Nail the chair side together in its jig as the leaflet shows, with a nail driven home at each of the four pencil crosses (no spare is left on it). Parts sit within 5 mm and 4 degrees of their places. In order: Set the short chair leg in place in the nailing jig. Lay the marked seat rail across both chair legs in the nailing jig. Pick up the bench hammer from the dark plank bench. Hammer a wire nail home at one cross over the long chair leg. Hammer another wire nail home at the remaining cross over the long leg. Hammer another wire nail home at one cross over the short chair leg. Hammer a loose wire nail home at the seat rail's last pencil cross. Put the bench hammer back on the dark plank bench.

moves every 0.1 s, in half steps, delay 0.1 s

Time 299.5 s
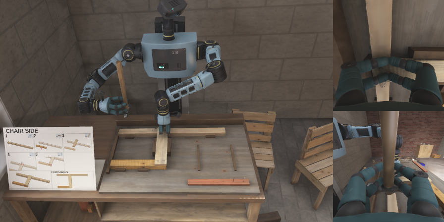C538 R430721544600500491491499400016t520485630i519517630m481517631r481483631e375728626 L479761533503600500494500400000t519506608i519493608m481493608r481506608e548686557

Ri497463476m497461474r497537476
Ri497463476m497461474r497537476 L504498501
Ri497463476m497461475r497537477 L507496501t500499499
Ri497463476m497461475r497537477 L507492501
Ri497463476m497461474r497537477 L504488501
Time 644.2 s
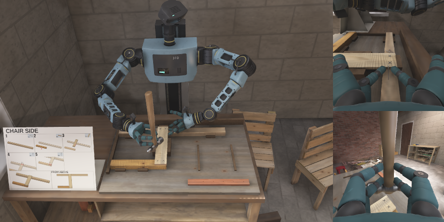C538 R467724482577500436436500423016t518484630i519517630m481517630r481483630e393730587 L486753535405531507507499600112t519591616i519409617m481487631r481513631e585687568

hold
L500502503
L500506503
L499510502
L499510502
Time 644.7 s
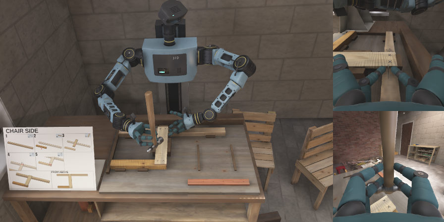C538 R467725482577500436436500423016t518484630i519517630m481517630r481483630e393730587 L486754535405531507507499600112t519591616i519409617m481487631r481513631e585687568

L500510503
L499506504
L497504503
hold
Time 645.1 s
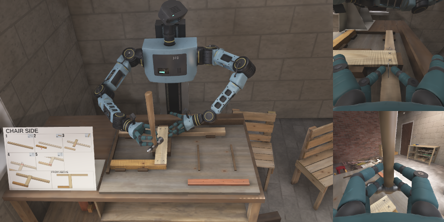C538 R467724482577500436436500423016t518484630i519517630m481517630r481483630e393730587 L486755535405531507507499600112t519591616i519409617m481487631r481513631e585689568

hold
hold
Lm500499500
hold
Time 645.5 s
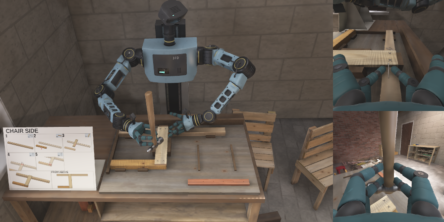C538 R467725482577500436436500423016t518484630i519517630m481517630r481483630e393730587 L485756535405531507507499600112t519591616i519409617m481487631r481513631e585689567

hold
hold
hold
hold
hold
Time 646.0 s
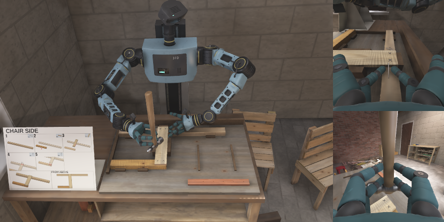C538 R467725482577500436436500423016t518484630i519517630m481517630r481483630e393730587 L485756535405531507507499600112t519591616i519409617m481486631r481513631e585689567

hold
hold
hold
hold
hold
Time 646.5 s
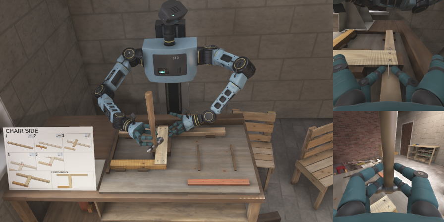C538 R467725482577500436436500423016t518484630i519517630m481517630r481483630e393730587 L485756535405531507507499600112t519591616i519409617m481486631r481513631e585689567

hold
hold
Lm500506500r500495500
hold
hold
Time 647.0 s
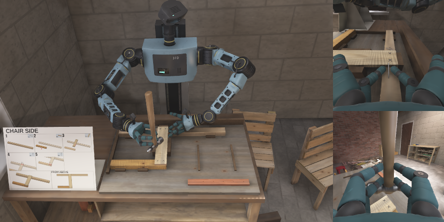C538 R467725482577500436436500423016t518484630i519517630m481517630r481483630e393730587 L485756535405531507507499600112t519591616i519409617m481489631r481511631e585689567

hold
hold
hold
hold
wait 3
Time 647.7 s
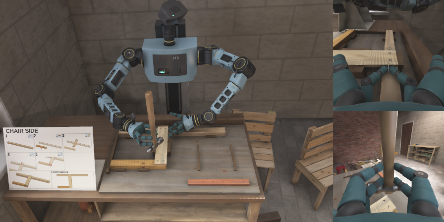C538 R467725482577500436436500423016t518484630i519517630m481517630r481483630e393730587 L485756535405531507507499600112t519591616i519409617m481491631r481509631e585689567

hold
L500496503
L500492503
L503486503
L502482504
L497476503499498502500
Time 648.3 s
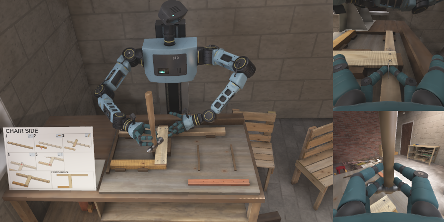C538 R467725482577500436436500423016t518484630i519517630m481517630r481483630e393730587 L486754535405531506507499600112t519591616i519409617m481491631r481509631e585688568

L486474504500496503500
L470478504499492507500
L454488505501490511500
L441496507498488514500
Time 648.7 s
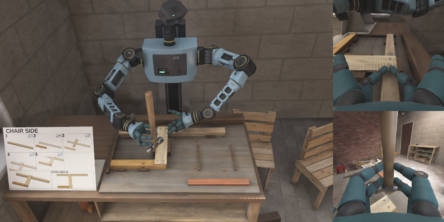C538 R467724482577500436436500423016t518484630i519517630m481517630r481483630e393730587 L483751535405530504504500600112t519591616i519409617m481491631r481509631e586687568

L435500508500486516500
L434500507498484517500
Rt501525488i499464477m499462475r499536478 L437500506500484516500
L448500505500486513500
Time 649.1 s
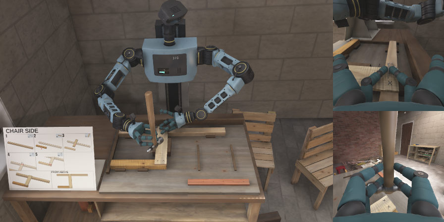C538 R466725482577500436436500423016t518484630i519517630m481517630r481483630e393730587 L470750536402520495495500600112t519591616i519409617m481491631r481509631e584701566

L461500506499488510500
L478500505
hold
hold
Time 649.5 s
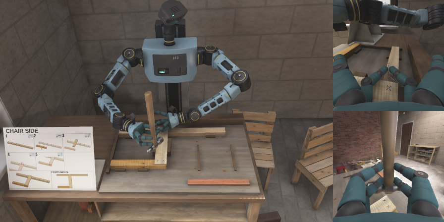C538 R466725482577500436436500423016t519484630i519517630m481517630r481483630e393730587 L464750536402515490489500599112t519591616i519409617m481491631r481509631e583708566

hold
L502504501
L502508501
L503512503501500498500
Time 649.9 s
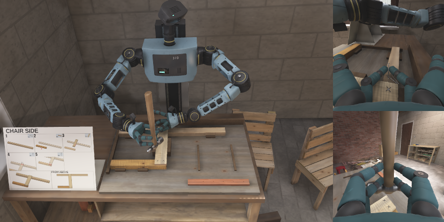C538 R466725482577500436436500423016t519484630i519517630m481517630r481483630e393730587 L464750536402514489489500599112t519591616i519409617m481491631r481509631e583709566

L506512502500500497500
L506508502
L507502504
L507496504500500503500
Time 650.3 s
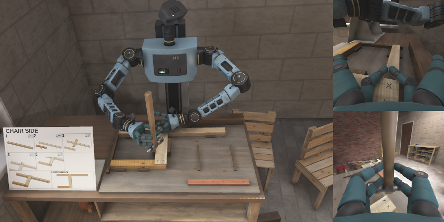C538 R466725482577500436436500423016t519484630i519517630m481517630r481483630e393730587 L465753536402516489489500599112t519591616i519409617m481491631r481509631e583709566

L507492504499500504500
L507492504499500504500
L507492504499500504500
L510494503500500506500
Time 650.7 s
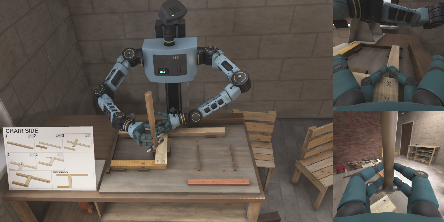C538 R466725482577500436436500423016t519484630i519517630m481517630r481483630e393730587 L466752536402514489489500599112t519591616i519409617m481491631r481509631e584709567

L510494503500500506500
L510494503
L510494503
L510496503
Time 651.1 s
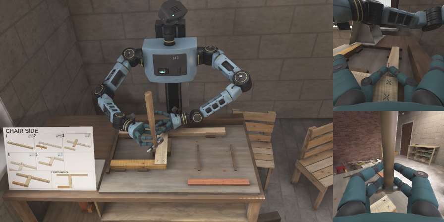C538 R466725482577500436436500423016t519484630i519517630m481517630r481483630e393730587 L467751536401511489489499599112t519591616i519409617m481491631r481509631e585710568

hold
L503496503
L500494503
L500488503
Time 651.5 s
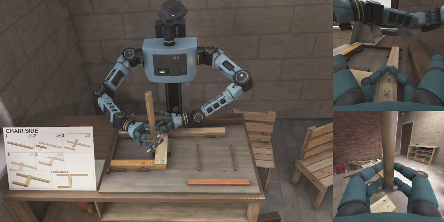C538 R467725482577500436436500423016t519484630i519517630m481517630r481483630e393730587 L469751536401511489489499599112t519591616i519409617m481491631r481509631e586709568

L500482503
L503480500499498502500
L508480497
L511484493
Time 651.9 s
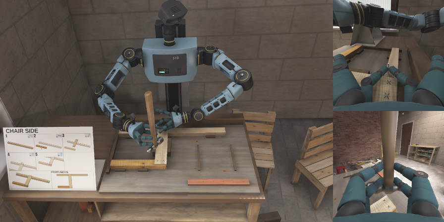C538 R466725482577500436436500423016t519484630i519517630m481517630r481483630e393730587 L469748536401511489489499599112t519591616i519409617m481491631r481509631e587708569

L511486493500498500500
hold
hold
hold
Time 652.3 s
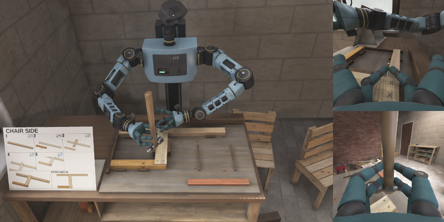C538 R467725482577500436436500423016t519484630i519517630m481517630r481483630e393730587 L470746535401510487487499599112t519591616i519409617m481491631r481509631e588706569

L507498498
L515496495499498502500
L528494482499494502500
L539492467499492504500
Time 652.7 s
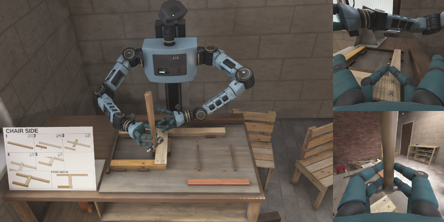C538 R466725482577500436436500423016t519484630i519517630m481517630r481483630e393730587 L472746534401510487487499599112t519591616i519409617m481491631r481509631e589706569

L542494444499490504500
L539496423499488504500
L535498406497486503500
L535498398497486503500
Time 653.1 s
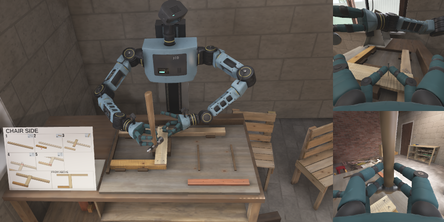C538 R467725482577500436436500423016t519484630i519517630m481517630r481483630e393730587 L480745520402507479479500598112t519591616i519409617m481491631r481509631e589704570

L534498395499484504500
L534498395499484504500
L532498395499484504500
L526498399497486503500
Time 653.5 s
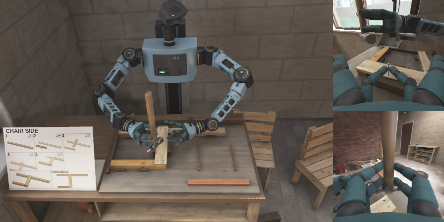C538 R467725482577500436436500423016t519484630i519517630m481517630r481483630e393730587 L485745503404505472472500596112t519591616i519409617m481491631r481509631e586704567

L508500414497486503500
L485502432499488504500
L458506451499490504500
L442506463499492504500
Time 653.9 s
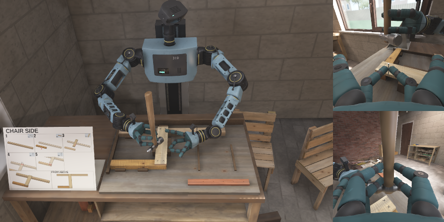C538 R467725482577500436436500423016t519484630i519517630m481517630r481483630e393730587 L486745488406503466466500594112t519591616i519409617m481491631r481509631e577707563

L436508474499492504500
L440506481
L449506485499496502500
L459502489
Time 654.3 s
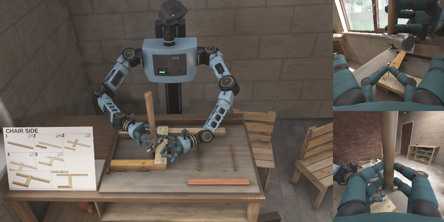C538 R466725482577500436436500423016t519484630i519517630m481517630r481483630e393730587 L474747482407500463463499593112t519591616i519409617m481491631r481509631e564712560

L472500492
L484500497
hold
L497498503
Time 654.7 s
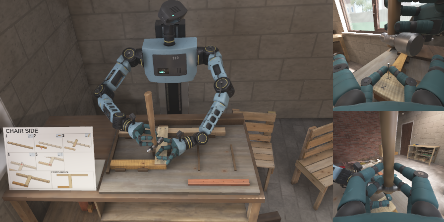C538 R466725482577500436436500423016t519484630i519517630m481517630r481483630e393730587 L471747480407500462462500593112t519591616i519409617m481491631r481509631e559713559

hold
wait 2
L500502503
L499504502
L497508503
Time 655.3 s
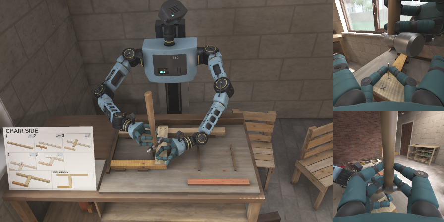C538 R466725482577500436436500423016t519484630i519517630m481517630r481483630e393730587 L470748480408500462462500592112t519591616i519409617m481491631r481509631e559714559

L497508503
L497508503
L499506504
hold
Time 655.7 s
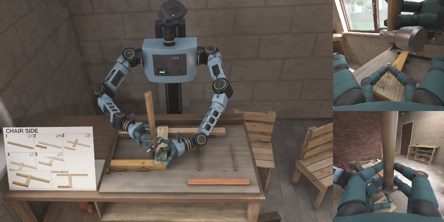C538 R466725482577500436436500423016t519484630i519517630m481517630r481483630e393730587 L470749480407500462462500593112t519591616i519409617m481491631r481509631e558714559

L502500504
hold
L503498503
L505498504
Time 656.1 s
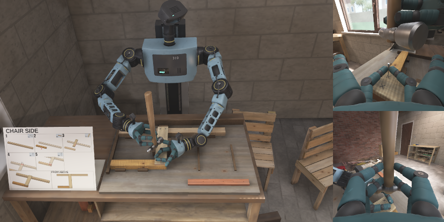C538 R466725482577500436436500423016t519484630i519517630m481517630r481483630e393730587 L470750480408500462462500592112t519591616i519409617m481491631r481509631e557715559

L506498505
hold
hold
Rt499525487
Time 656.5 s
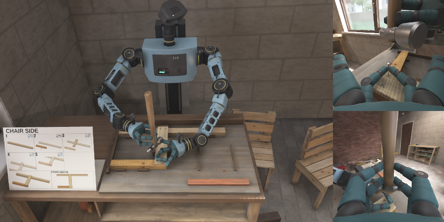C538 R466725482577500436436500423016t519484630i519517630m481517630r481483630e393730587 L470750480408500462462500592112t519591616i519409617m481491631r481509631e558715560

L502498504
hold
hold
hold
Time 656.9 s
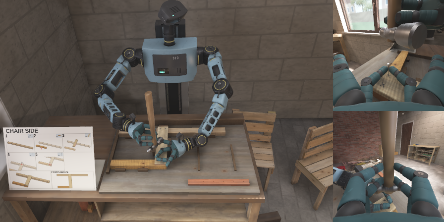C538 R466725482577500436436500423016t518484630i519517630m481517630r481483630e393730587 L470750480408500462462500592112t519591616i519409617m481491631r481509631e558715560

hold
L503496505
hold
hold
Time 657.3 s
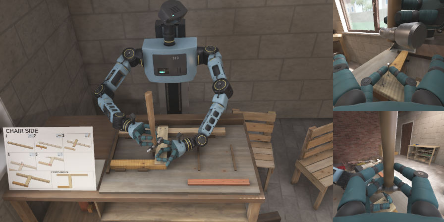C538 R466725482577500436436500423016t518484630i519517630m481517630r481483630e393730587 L470750480408500462462500592112t519591616i519409617m481491631r481509631e558715560

hold
hold
R506504500
R510512498
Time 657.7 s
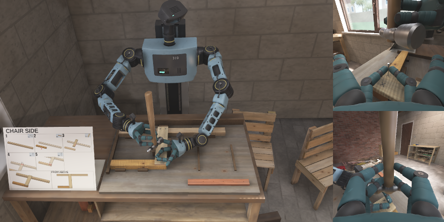C538 R466725482577500436436500423016t518484630i519517630m481517630r481483630e393730587 L471750480408500462462500592112t519591616i519409617m481491631r481509631e559715560

R514518496
R515518497
R511510499
R506512500
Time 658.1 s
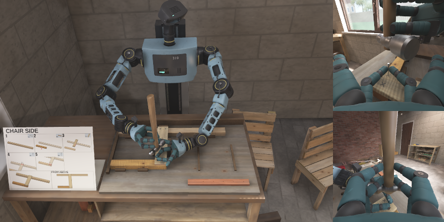C538 R469728481577499436436500423016t518484630i519517630m481517630r481483630e396732587 L471750480408500462462500592112t519591616i519409617m481491631r481509631e559715560

R500556500
R498592499
R498534496
R498446496e486468485
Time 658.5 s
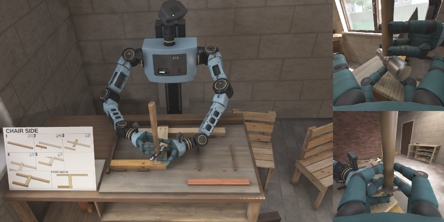C538 R469737480577499436436500423016t518484630i519517630m481517630r481483630e401738588 L471750481408500462462500592112t519591616i519409617m481491631r481509631e559715560

R497430497
R498446499
Lr500499501
Lr500498501
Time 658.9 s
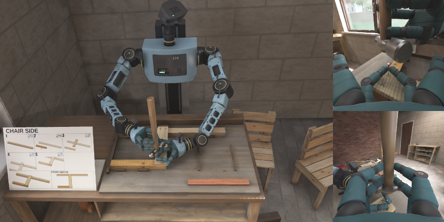C538 R468729479577500436436500423016t518484630i519517630m481517630r481483630e397732586 L471750480408500462462500592112t519591616i519409617m481492631r481509631e559715560

Lr500499500
hold
Lr500499499
R502496504 Lr500499498
hold
Lr500498498
hold
Lr500498500
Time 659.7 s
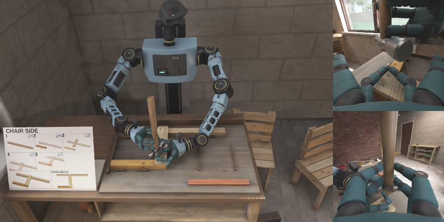C538 R468729479577500436436500423016t518484630i519517630m481517630r481483630e397732586 L471750480408500462462500592112t519591616i519409617m481492631r481508630e559715560

hold
Lm500501499r500499502
R502494504 Lm500502499
Lm500502498r500499502
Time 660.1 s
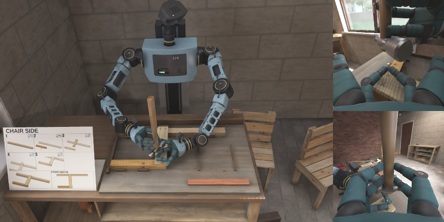C538 R468729479577500436436500423016t518484630i519517630m481517630r481483630e397732586 L471750480408500462462500592112t519591616i519409617m481491631r481508631e559715560

L500496503m500503498
L497496503r500499500
Lm500502500r500500498
L497498503
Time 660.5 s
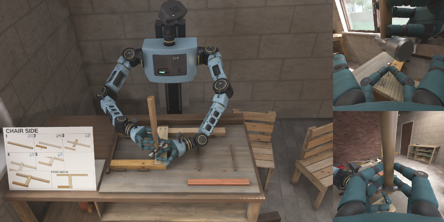C538 R469728479577500436436500423016t518484630i519517630m481517630r481483630e397732586 L470750480408500462462500592112t519591616i519409617m481493630r481508633e558715559

L497498503
L499500504
hold
hold
